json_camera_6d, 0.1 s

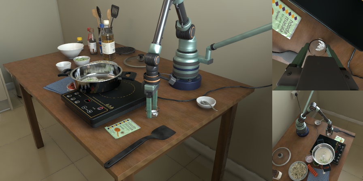R 69 87 999, 3 89 45, 38 -43 82, 61. Camera 556, -3 -89 -45
{"arm": {"position": [0.069, 0.087, 0.999], "rotation": [-0.925, -0.148, 0.351, 0.380, -0.431, 0.819], "gripper": 0.061}}

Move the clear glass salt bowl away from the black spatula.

{"arm": {"position": [0.069, 0.086, 0.999], "rotation": [-0.925, -0.148, 0.351, 0.380, -0.431, 0.819], "gripper": 0.073}}
